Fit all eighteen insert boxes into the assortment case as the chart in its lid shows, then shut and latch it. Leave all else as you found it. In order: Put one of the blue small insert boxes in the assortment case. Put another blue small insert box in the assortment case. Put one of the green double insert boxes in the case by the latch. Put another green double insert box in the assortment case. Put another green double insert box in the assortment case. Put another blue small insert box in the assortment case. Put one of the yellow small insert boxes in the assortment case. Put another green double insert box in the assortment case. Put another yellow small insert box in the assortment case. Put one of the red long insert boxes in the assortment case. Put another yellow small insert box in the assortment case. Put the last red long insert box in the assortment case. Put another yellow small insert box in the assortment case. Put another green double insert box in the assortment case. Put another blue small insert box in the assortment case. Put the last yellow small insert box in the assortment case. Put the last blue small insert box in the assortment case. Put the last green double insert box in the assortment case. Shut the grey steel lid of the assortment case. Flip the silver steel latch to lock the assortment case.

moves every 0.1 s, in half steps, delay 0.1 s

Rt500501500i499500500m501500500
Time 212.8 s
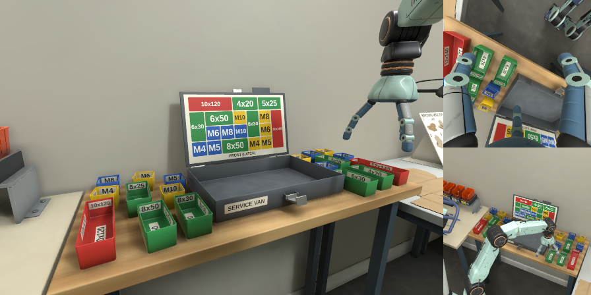C513 R604526389500600501408501461142t500418647i571541647m429541647e581448306

R510496501t500512500i490494500m510494500
R524492502
R544486505t500510499i491495499m509495499
R565480509t500507499i491495499m509495499
R565480509498500500500t500506500i490494500m510494500
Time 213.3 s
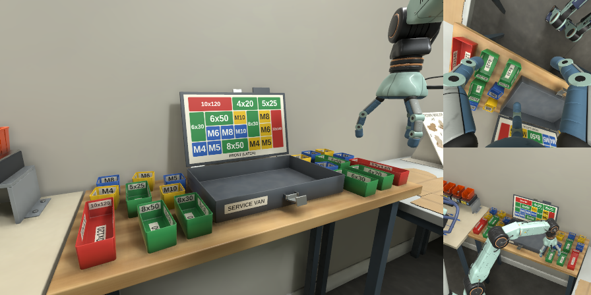C513 R611523390500600501408500461121t500432647i559534647m441534647e584448307

R549486507t500505500i490494500m510494500
R528492504t500506500i489494500m511494500
Rt500507500i490494500m510494500
Rt500508500i490494500m510494500
R500500500t500509500i490494500m510494500
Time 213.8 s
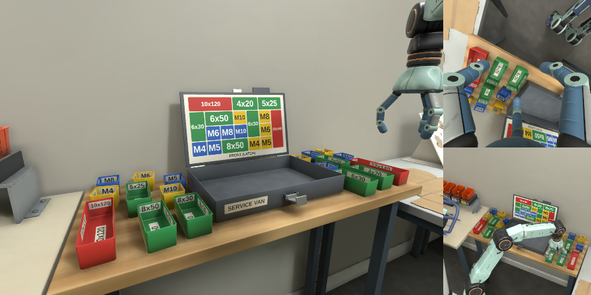C513 R620520391500600500408500461089t500442646i543525647m457525647e589451311

Rt500509500i490494500m510494500
Rt500509500i490494500m510494500
Rt500511500i489494500m511494500 B504499500
Rt500512500i489494500m511494500 B514496501
Rt500512500i489494500m511494500 B527491502
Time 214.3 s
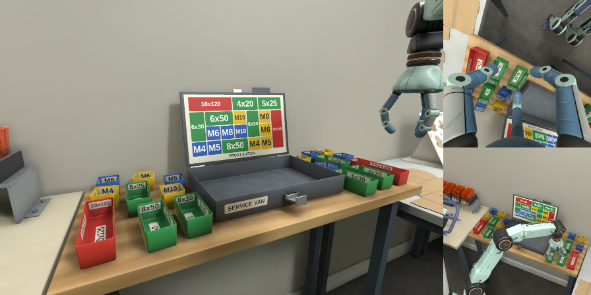C513 R620520392500600500408500461056t500457647i528516647m472516647e589451311

Rt500512500i489494500m511494500 B539487503
Rt500512500i490494500m509494500 B548485503
Rt500512500i495497500m505497500 B554483503
Rt500512500i497498500m503498500 B558482503
Rt500503498i493496497m507496497 B558482504
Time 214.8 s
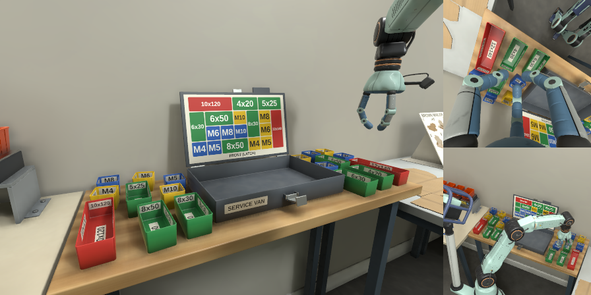C513 R616520418500600500408500460023t500477647i515509647m485509647e586451334

Rt500499500i499499500m501499500 B555483504
Rt500505498i494497497m506497497 B550484503
Rt500516495i485491491m515491491 B542487503
Rt500523489i475485481m525486481 B531490502
Rt500498502i507504503m493504503 B519494501
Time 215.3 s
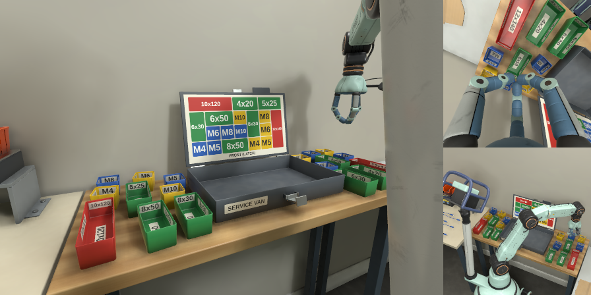C513 R611521448500600499409500459000t500489643i506502642m494502642e582451365

Rt500494504
hold
hold
Rm499501501
hold
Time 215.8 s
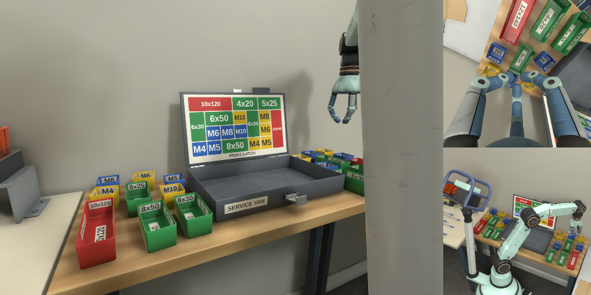C513 R611520450500600500409500459015t500485646i513507646m486507646e581451369

hold
hold
R503518508
R507540520
R512564531
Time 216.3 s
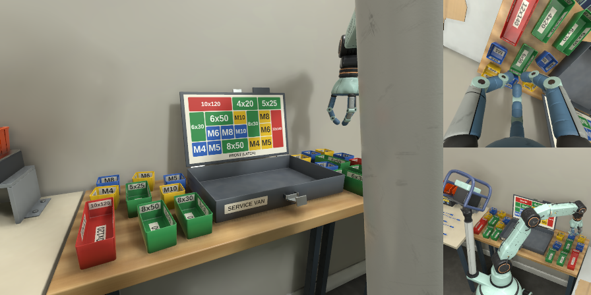C513 R611523452500600500409500459015t500485646i514508646m486508647e582452370

R515582539
R515592539
R512592533502502500500
R508574522
R505552510
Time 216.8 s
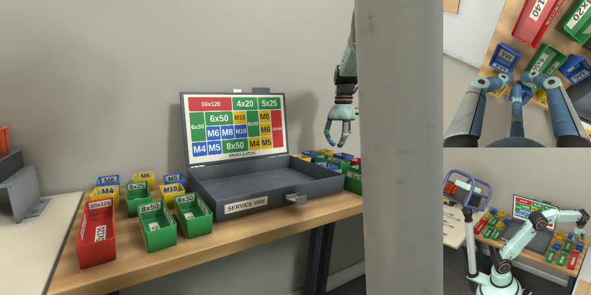C513 R615546461500600500409500460015t500485646i514508646m486508647e586463382

R502526504
hold
hold
hold
hold
R500516500t500505500i497498500m504498500
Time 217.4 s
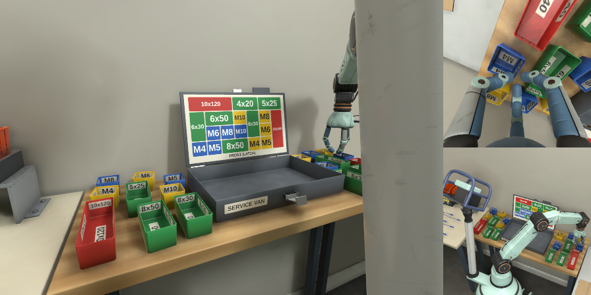C513 R615551462500600500409500460015t500485646i514508646m486508647e587465384

R500532500
R500530500t500505500i496498500m504498500
R498516500t500505500i496498500m505497500
R498506500t500499500i499499500
Rt500499500i501500500m505497500
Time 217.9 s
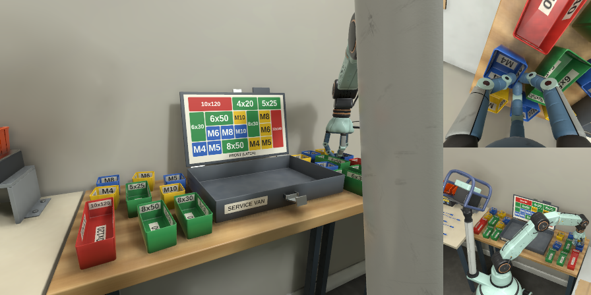C513 R615556462500600500409500460005t500490647i510506647m491506647e587467385

Rt500505498i496497498m505496497
R500496500t500514493i486492491m514491490
R500476500t500521488i477487484m522486482
R500450500t500522486i477486482m524485479
R500432498498504500500m523485480
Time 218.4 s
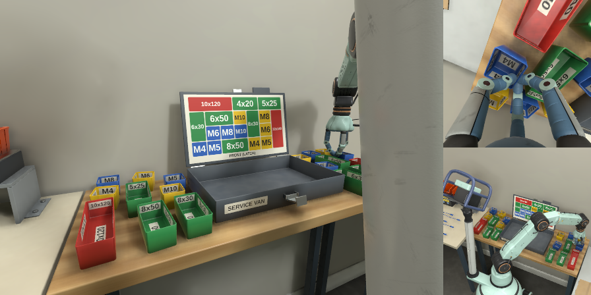C513 R615553462500600500409500460000t500491646i506505645m495504646e587466384

R496428496498508500500t500521487
R483442487500512500500
R466462474500518500500
R439478456500526500500
R420490440500532500500
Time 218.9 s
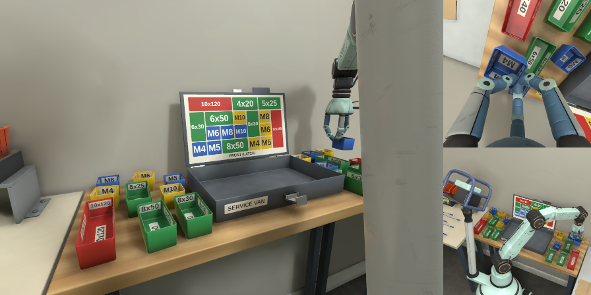C513 R609538458500600500404500471000t500491646i506505645m495504646e584459379

R407496428500534500500
R403498427500536498500
R403498429498538498500
R403500427498538500500
R405500427498538500500
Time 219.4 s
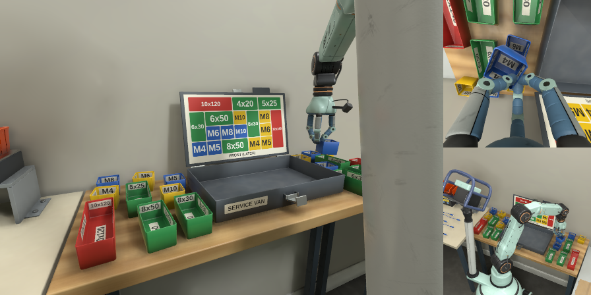C513 R583537439502600501400502505000t500491646i506505645m495504646e570445360

R403498427498538500500
R401498427498538500500
R403500427498536500500
R403500427498536500500
R403498429498538500500
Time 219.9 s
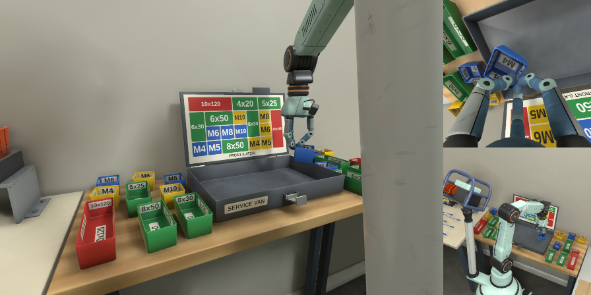C513 R556537418502600500408502540000t500491646i506505645m495504646e564437342

R403498429498538500500
R403500429498538500500
R401500427498538500500
R403500429498536500500
R401500427498538502500
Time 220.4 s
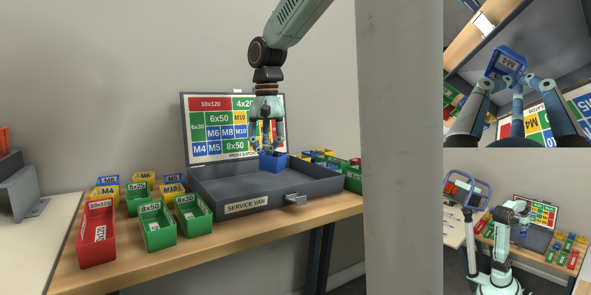C513 R530537397503600499429503570000t500491646i506505645m496504646e564434332

R403500429498538502500
R409504432498534500500
R418510442498530500500
R443518460498524502500
R466522476498516502500
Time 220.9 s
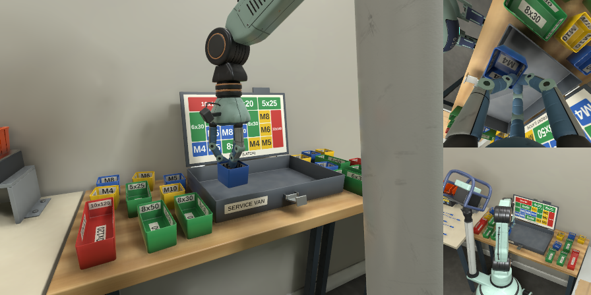C513 R506539379503600498455503589000t500491646i506505645m496504646e563434332

R485514491498508502500
hold
hold
hold
R498502502496500500500
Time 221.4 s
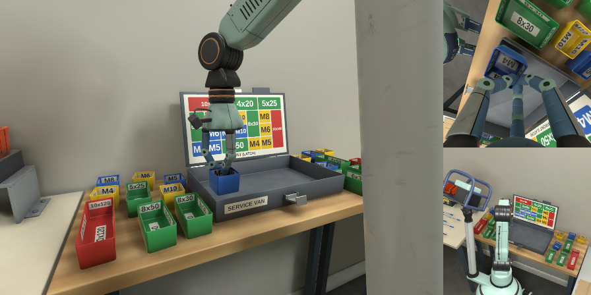C513 R503541377502600497460504591000t500491646i506505645m496504646e561435334

R498508502494502498500
R498518502
R500526500
R500532498
R500534496
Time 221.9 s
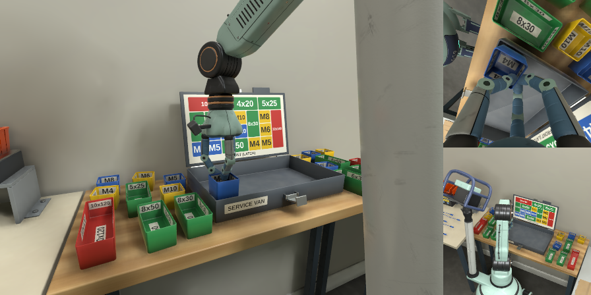C513 R503546378502600494461507592000t500491646i506505645m496504646e558436336

R498534496
R498532494
R498528494
R500520498
R500510500
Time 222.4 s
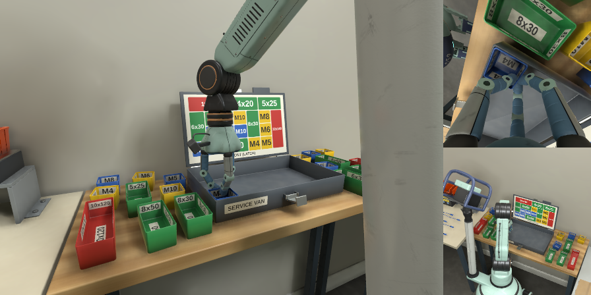C513 R502555376502600494460506592000t500491646i506505645m495504646e554438339

hold
hold
Rt500516491i483489488m518488486
Rt500506497i494496496m506496496
Rt500499500i501500500m499500500
Rt500497500i503502500m498501500
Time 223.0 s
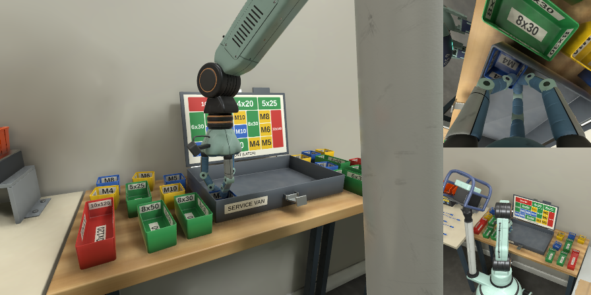C513 R502555376502600494460506592000t500491646i506505645m495505646e554438339

Rt500495500i504502500m496502500
Rt500495500i504501501m493503500
Ri504501501m492503500
Rt500499500i503501501m495501500
R500496500
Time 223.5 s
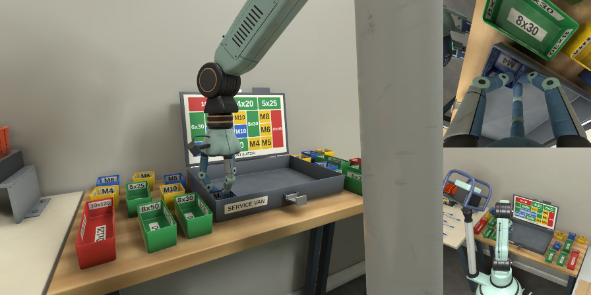C513 R502555376502600494460506592013t500484647i511507646m488508646e554438339

R496478504
R493460509
R486458507
R474464502
R442476498502500500500
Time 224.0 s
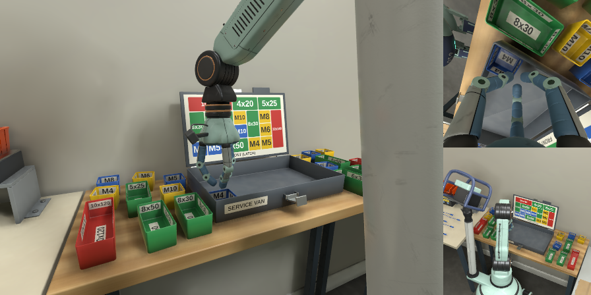C513 R501548378502600494460506592015t500484647i513508646m486508646e556437338

R414488498504500502500
R404498503
R411500514502500502500
R422500534502500502500
R435500551502500502500
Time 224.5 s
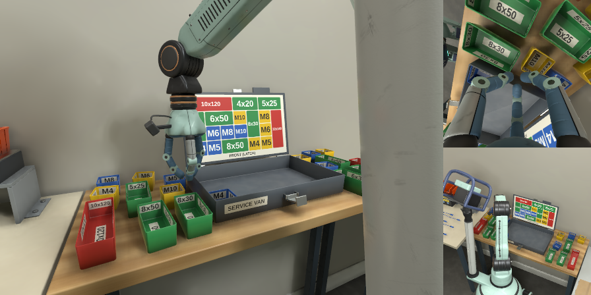C513 R479545379502600496460504592015t500484647i513508646m486508646e544441343

R449502576502498502500
R460504593504498504500
R470510590
R477518578504500502500
R486526551
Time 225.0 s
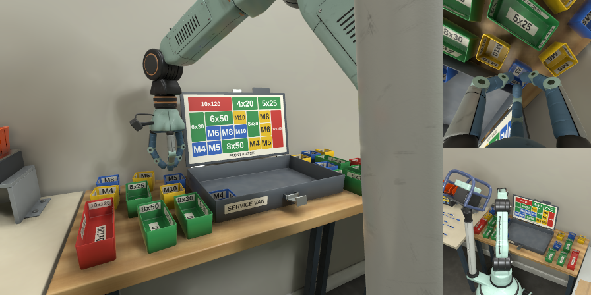C513 R466545399500600498460502591015t500484647i513508646m486508646e531452354

R494530526
R499518510
R500506502
hold
R500500498
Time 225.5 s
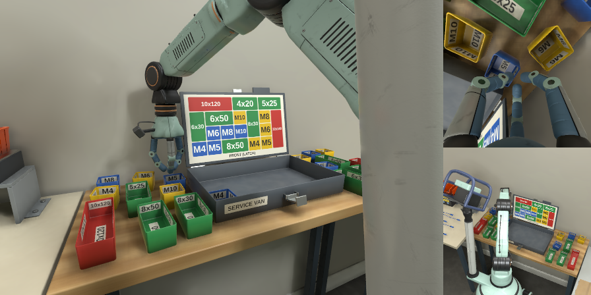C513 R464551407500600500460500592015t500484647i513508646m486508646e528457358

hold
hold
R498518500t500505500i497498501m503498501
R496534498
R496530500t500505500i496497500m504498500
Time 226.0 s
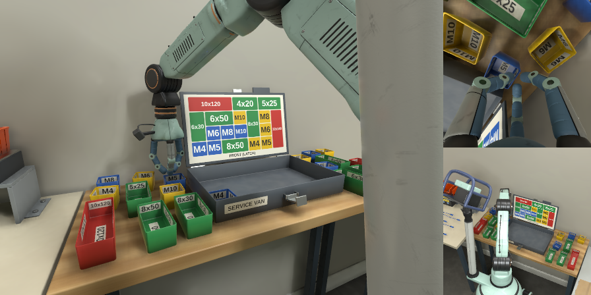C513 R464553407500600500460500592012t500487647i512507647m487508647e527457358

R498516500t500505500i495497500m505497500
Rt500500499i499499500m505497500
Rt500500499m505497499
Rt500502499i498498499m504497499
R500498500t500511496i488493493m509494494
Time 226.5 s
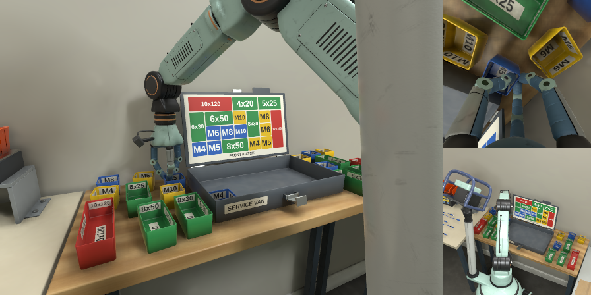C513 R463556407500600500460500592005t500488647i509506647m493505647e526458359

R500476500t500518491i479487486m518489487
R500452500t500523486i475484479m524485479
R502432498i477484480
R502426494i477484481m523485481
R507442481i476485480m524485480
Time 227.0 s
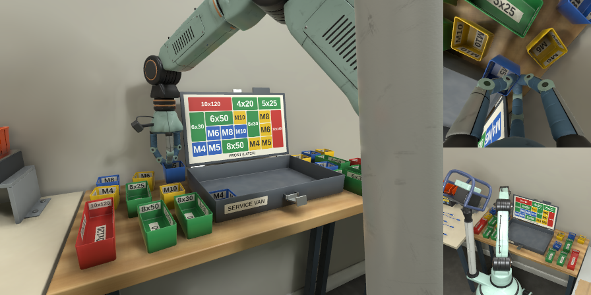C513 R463545406500600500460500592000t500491646i505504646m495504646e528456357

R513462463
R524478436
R534488413498500498500
R546494413
R553498424
